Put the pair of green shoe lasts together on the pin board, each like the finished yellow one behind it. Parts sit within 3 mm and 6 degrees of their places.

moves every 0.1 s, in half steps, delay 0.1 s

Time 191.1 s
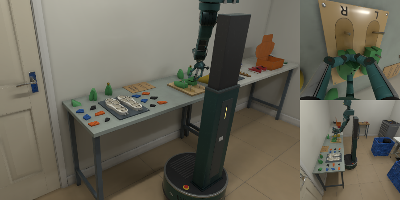C524 R610670753476594476405472488038t500493652i505503651m441534652e600602700

R498508501
R498510499
hold
hold
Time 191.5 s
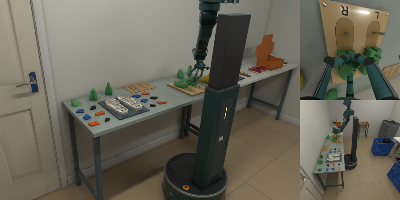C524 R610671753476594476405472487038t500493652i505503651m441534652e600602700

hold
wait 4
Rt500495499i504502500m496502500
hold
R498506501t500495499m495503500
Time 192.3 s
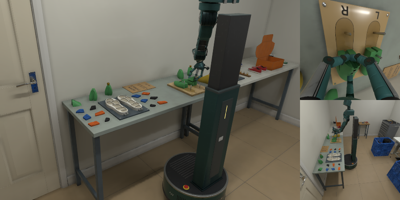C524 R610672753476594476405472487045t500488651i507504651m437536652e600602700

Rt500495499i504502500m496502500
Rt500494499i504502500
Rt500494501i504502500
Rt500498502i504502500m501500501
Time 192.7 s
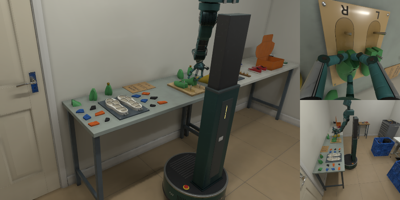C524 R609672753476594475405472487055t500482651i511506651m434538652e600602700

Ri504503500m503498502
Ri505503500m505497501
Rt500501500i506503501m506497501
Ri507504502m504497501
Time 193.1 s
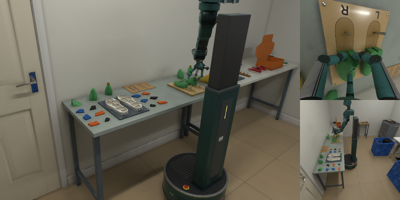C524 R609672753476594475405472487058t500483652i517510651m435537653e600602700

Ri507504502m504497501
R501498498i506503501m504498500
R499474498501500498500
R500450500507500496500
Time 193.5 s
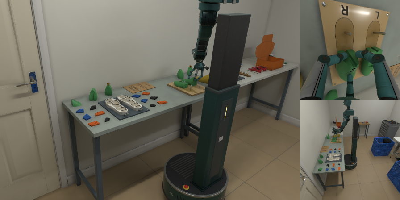C524 R609670753477594476405473487060t500483652i523513652m438536653e600603700

R499450502525502492500m499501500
R501464502542502487500t500499500m497502500
R501470502553502482500t500499501
R501470504560502478500m498501500
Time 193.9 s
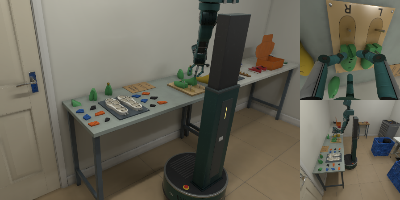C524 R610661755485599502403486483062t500482652i524514652m436537653e598610685

R502470508564504478500
R502468512564504478500
R503466516564502476500
R504460520564500476500
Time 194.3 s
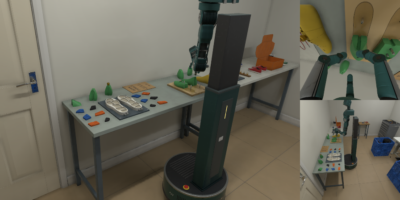C524 R611654758502589546402510484063t500482653i524514652m436537653e595616664

R508444533558498476500
R513426548551496476500
R517408564532494480500
R521400571512494484500
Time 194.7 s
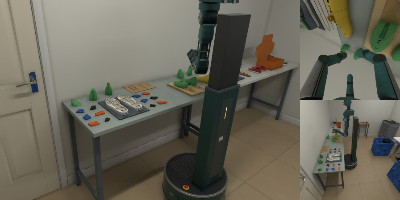C524 R614638768512566574406531488063t500482653i524514652m436537653e595616659

R523394575498494488500
R524396572493492490500
R522402564489492493500
R519412555490492495500
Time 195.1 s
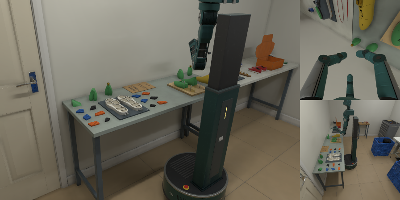C524 R619617783514568572409537482063t500482653i524514652m436537653e595613679

R514428546500494492500
R511446536510496491500
R504470520510498493500
hold
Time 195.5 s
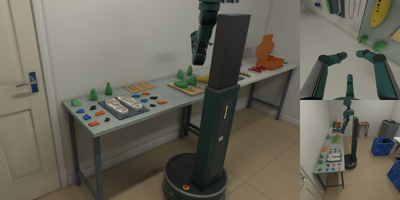C524 R621605791515566574412542480063t500482653i524514652m436537653e596609688

hold
hold
Ri506503500m505497501
Ri510506502m510494502
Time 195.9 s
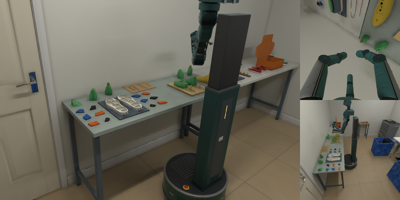C524 R621604791515565574412543480063t500482653i524514652m436537653e596609688

Rm510494502
Ri510506502m510494502
Ri510506501m510494501
Ri510506501m510494501
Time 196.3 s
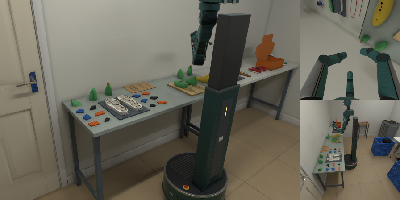C524 R621605791515565574412543480063t500482653i537521655m449530655e596609688

Ri510506501m510494500
Ri510506500m510494500
Ri510506500m510494500
Ri510506499m509495500
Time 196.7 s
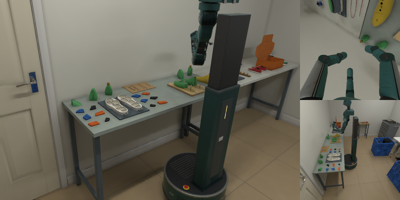C524 R621605791515565574412543480063t500482653i549528655m461523655e596609688

Ri510506499m508495500
Ri510506498m508495499
Ri510506498m508495499
Ri508505498m508496499 B494500507
